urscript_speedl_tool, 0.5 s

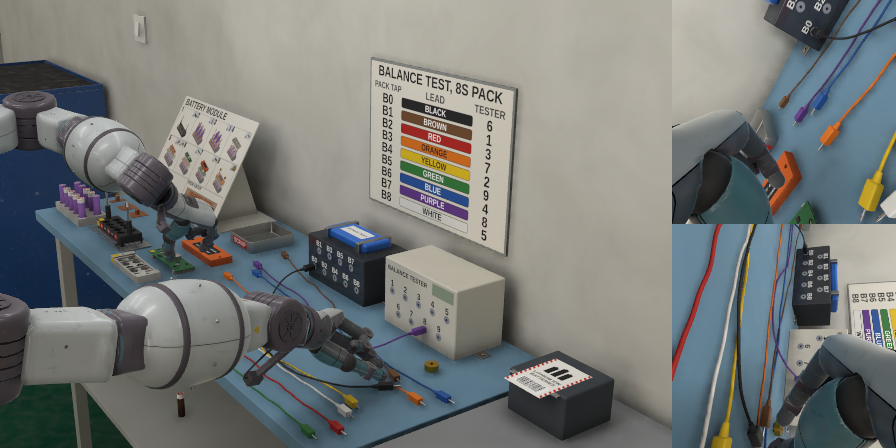R 63 719 1367, 79 61 6, -1 -8 100, 6, tips 21 39 153, 24 76 155, 9 54 93. L -324 702 1876, -26 87 43, -83 3 -55, 36, tips 21 -19 153, 21 -96 155, 9 -54 92. Base. Camera 763, 0 32 95, 100 0 0

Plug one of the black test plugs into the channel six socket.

speedl(in_tool([0.000, 0.000, 0.000, 0.00, 0.00, 0.00]), a=5) # right
rq_move(243) # right
set_thumb([0.000, 0.000, 0.000]) # right
set_index([0.000, 0.000, 0.000]) # right
set_middle([0.000, 0.000, 0.000]) # right
speedl(in_tool([0.036, 0.026, -0.042, 0.01, -0.20, -0.02]), a=5) # left
rq_move(213) # left
set_thumb([0.000, -0.023, 0.000]) # left
set_index([0.003, 0.023, 0.000]) # left
set_middle([0.000, 0.000, 0.000]) # left
set_base([0.000, 0.000, 0.000])
